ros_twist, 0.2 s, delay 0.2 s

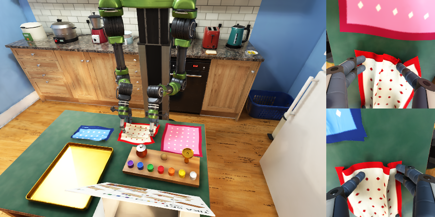R 475 -78 819, 4 0 -100, -100 2 -4, 67, tips 0 -44 146, 12 42 146, -12 39 147. L 480 97 819, 4 0 -100, 100 -2 4, 68, tips 0 44 146, 12 -41 147, -12 -41 147. Base. Camera 1143 258 1534, -77 -12 -63, -15 99 0

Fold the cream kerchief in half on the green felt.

right_twist: {linear: {x: -0.024, y: -0.001, z: 0.000}, angular: {x: 0.00, y: 0.00, z: 0.00}}
right_gripper: {position: 0.073}
right_thumb: {thumb_x: 0.000, thumb_y: 0.000, thumb_z: 0.000}
right_index: {index_x: 0.000, index_y: 0.000, index_z: 0.000}
right_middle: {middle_x: 0.000, middle_y: 0.005, middle_z: 0.000}
left_twist: {linear: {x: -0.026, y: 0.000, z: -0.001}, angular: {x: 0.00, y: 0.00, z: 0.00}}
left_gripper: {position: 0.073}
left_thumb: {thumb_x: 0.000, thumb_y: 0.000, thumb_z: 0.000}
left_index: {index_x: 0.000, index_y: 0.000, index_z: 0.000}
left_middle: {middle_x: 0.000, middle_y: -0.008, middle_z: -0.001}
cmd_vel: {linear: {x: 0.000, y: 0.000}, angular: {z: 0.00}}
